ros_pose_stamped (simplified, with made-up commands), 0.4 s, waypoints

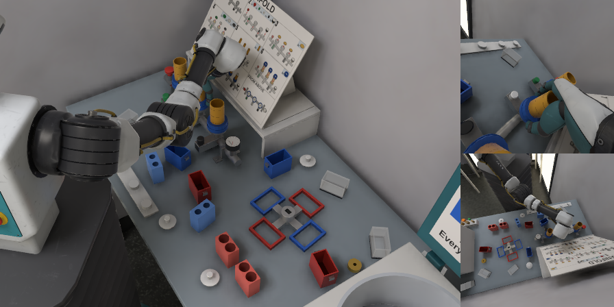R 609 -231 110, -1 0 -100, 43 90 0, 56, tips 15 11 124, 21 83 126, 4 82 126, -12 81 122, -28 82 109. Base. Camera -555 -525 1186, 66 11 -74, 17 -99 0
pose: {position: {x: 0.6085, y: -0.2305, z: 0.1100}, orientation: {x: -0.218, y: -0.976, z: 0.001, w: 0.005}}
gripper: {position: 0.0559}
thumb: {thumb_x: 0.0146, thumb_y: 0.0114, thumb_z: 0.1244}
index: {index_x: 0.0212, index_y: 0.0829, index_z: 0.1256}
middle: {middle_x: 0.0036, middle_y: 0.0819, middle_z: 0.1257}
ring: {ring_x: -0.0121, ring_y: 0.0809, ring_z: 0.1218}
little: {little_x: -0.0276, little_y: 0.0825, little_z: 0.1091}
base: {forward: 0.0000, left: 0.0000, turn_left: 0.000}

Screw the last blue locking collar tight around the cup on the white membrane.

pose: {position: {x: 0.6091, y: -0.2303, z: 0.1093}, orientation: {x: -0.499, y: -0.866, z: 0.004, w: 0.005}}
gripper: {position: 0.0385}
thumb: {thumb_x: 0.0158, thumb_y: 0.0278, thumb_z: 0.1229}
index: {index_x: 0.0203, index_y: 0.0741, index_z: 0.1252}
middle: {middle_x: 0.0036, middle_y: 0.0763, middle_z: 0.1248}
ring: {ring_x: -0.0121, ring_y: 0.0775, ring_z: 0.1218}
little: {little_x: -0.0276, little_y: 0.0786, little_z: 0.1092}
base: {forward: 0.0000, left: -0.0001, turn_left: 0.000}
